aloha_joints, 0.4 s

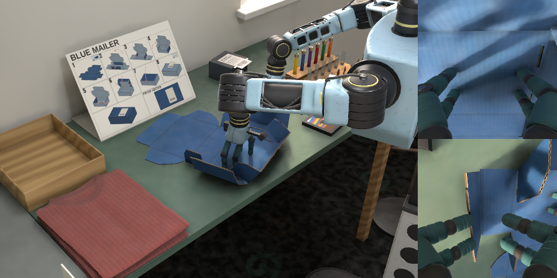R joints 69 53 -92 98 84 -64 -47, 456 -194 865, 0 22 -98, -2 98 22, 32, tips 19 -23 108, 19 25 109, -19 25 110, -19 -24 108. L joints 83 12 -120 81 88 -57 -19, 449 35 816, 0 0 -100, 0 100 0, 86, tips 19 50 131, 19 -52 131, -19 -52 131, -19 51 131. Torso joints 756. Base. Camera -127 1197 1807, 41 -70 -58, -86 -51 0
[1.455, 0.212, -2.101, 1.409, 1.542, -1.003, -0.331, 0.77, 0.019, 0.050, 0.131, 0.019, -0.052, 0.131, -0.019, -0.052, 0.131, -0.019, 0.051, 0.131, 1.203, 0.924, -1.614, 1.717, 1.457, -1.120, -0.813, 0.29, 0.019, -0.023, 0.108, 0.019, 0.025, 0.109, -0.019, 0.025, 0.110, -0.019, -0.024, 0.108, 0.756, 0.000, 0.000, 0.000]

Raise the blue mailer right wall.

[1.433, 0.202, -2.112, 1.386, 1.534, -0.989, -0.329, 0.82, 0.020, 0.052, 0.131, 0.019, -0.055, 0.131, -0.019, -0.056, 0.131, -0.019, 0.051, 0.131, 1.179, 0.998, -1.603, 1.675, 1.488, -1.113, -0.945, 0.30, 0.019, -0.024, 0.110, 0.019, 0.025, 0.110, -0.019, 0.025, 0.110, -0.019, -0.025, 0.109, 0.755, 0.000, 0.000, 0.000]
